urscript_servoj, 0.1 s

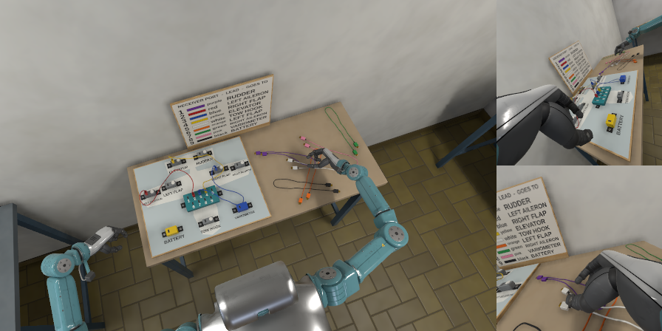R joints 55 76 -47 82 126 -34 15, 600 -424 86, 27 78 -57, 95 -33 0, 15, tips 15 26 125, 15 68 126, 6 44 74. L joints 109 82 -71 91 125 -80 -22, 470 388 243, -3 -30 -95, -75 63 -18, 16, tips 15 -25 124, 15 -68 125, 7 -44 74. Torso joints 226. Base. Camera 94 21 1356, 41 -13 -90, -33 -94 -2
servoj([0.9516, 1.3339, -0.8136, 1.4267, 2.1959, -0.5976, 0.2535]) # right
rq_move(216) # right
set_thumb([0.015, 0.026, 0.125]) # right
set_index([0.015, 0.068, 0.126]) # right
set_middle([0.006, 0.044, 0.074]) # right
servoj([1.9101, 1.4342, -1.2468, 1.5828, 2.1903, -1.3962, -0.3834]) # left
rq_move(214) # left
set_thumb([0.015, -0.025, 0.124]) # left
set_index([0.015, -0.068, 0.125]) # left
set_middle([0.007, -0.044, 0.074]) # left
set_torso([0.226])
set_base([0.000, 0.000, 0.0000])

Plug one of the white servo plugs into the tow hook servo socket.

servoj([0.8494, 1.3050, -0.7977, 1.4132, 2.2488, -0.5180, 0.1642]) # right
rq_move(217) # right
set_index([0.015, 0.067, 0.126]) # right
set_middle([0.006, 0.044, 0.075]) # right
set_thumb([0.015, -0.026, 0.124]) # left
set_middle([0.007, -0.043, 0.074]) # left
